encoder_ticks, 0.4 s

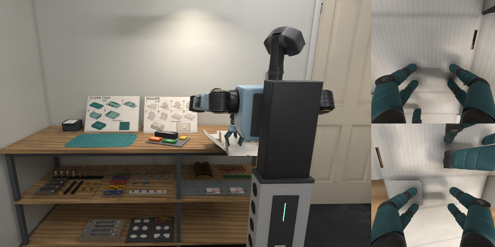R joints 63 6 -60 55 60 -88 -49, 565 -21 34, 0 17 -99, 0 99 17, 60, tips 19 -38 132, 19 39 131, -19 38 131, -19 -38 131. L joints 79 21 -97 86 81 -78 -25, 476 51 17, 0 0 -100, 1 100 0, 60, tips 19 38 131, 19 -39 131, -19 -39 131, -19 37 131. Torso joints 687. Base. Camera -952 429 514, 97 -4 -25, -4 -100 1
2763,2113,1370,2678,2729,1043,1491,60,19,-38,132,19,39,131,-19,38,131,-19,-38,131,2948,2291,945,3021,2966,1156,1764,60,19,38,131,19,-39,131,-19,-39,131,-19,37,131,687,0,0,2048

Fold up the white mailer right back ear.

2789,2225,1433,2869,2818,951,1551,60,19,-38,131,19,38,131,-19,38,131,-19,-38,132,2937,2287,936,3011,2955,1170,1763,59,19,36,132,19,-39,132,-19,-39,132,-19,38,132,686,0,0,2048
